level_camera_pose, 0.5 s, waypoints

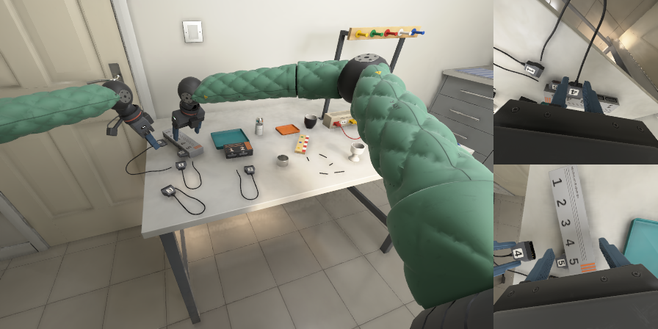R -240 418 780, -29 91 29, 73 1 68, 85. L -346 420 706, 23 95 22, -68 0 73, 27. Camera 494, 0 59 81, 100 0 0
R440604445471591529573501568085 L414605426523595522432500573027

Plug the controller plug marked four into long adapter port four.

R440613446473592529574500567078 L419616432524594523432500573000
